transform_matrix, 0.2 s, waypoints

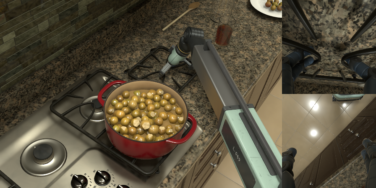R 573 -304 225, 0 0 -100, 0 100 0, 126, tips 0 -75 146, 12 74 147, -12 74 147. L 823 256 32, 32 25 -91, -70 71 -6, 59, tips 0 38 145, 12 -37 146, -12 -39 146. Camera -240 567 981, 69 -14 -71, -14 -99 5
right matrix: -1.000 0.000 0.000 0.573 0.000 1.000 0.000 -0.304 0.000 0.000 -1.000 0.225; gripper: 0.126; thumb: 0.000 -0.075 0.146; index: 0.012 0.074 0.147; middle: -0.012 0.074 0.147
left matrix: -0.636 -0.701 0.322 0.823 -0.659 0.711 0.246 0.256 -0.401 -0.056 -0.914 0.032; gripper: 0.059; thumb: 0.000 0.038 0.145; index: 0.012 -0.037 0.146; middle: -0.012 -0.039 0.146

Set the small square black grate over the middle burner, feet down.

left matrix: -0.638 -0.699 0.322 0.823 -0.655 0.713 0.249 0.256 -0.404 -0.052 -0.913 0.045; gripper: 0.043; thumb: 0.000 0.010 0.137; index: 0.012 -0.016 0.142; middle: -0.012 -0.013 0.141
